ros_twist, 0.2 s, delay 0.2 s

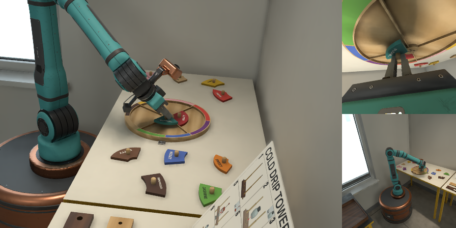R 560 18 49, 33 57 -76, -86 51 0, 12. Base. Camera 1132 -1115 687, -39 80 -45, 88 46 6

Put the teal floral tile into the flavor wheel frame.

twist: {linear: {x: 0.001, y: 0.002, z: -0.018}, angular: {x: 0.00, y: 0.00, z: 0.02}}
gripper: {position: 0.000}
cmd_vel: {linear: {x: 0.000, y: 0.000}, angular: {z: 0.00}}
